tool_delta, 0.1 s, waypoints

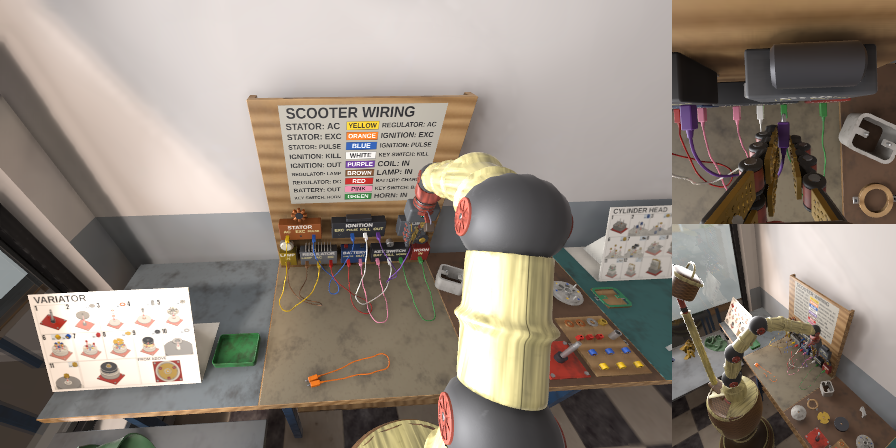R 261 631 660, 0 98 18, 100 -1 5, 11. Base. Camera 864, 0 65 76, 100 0 0

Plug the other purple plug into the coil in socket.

R520501505500500501489 B500500500
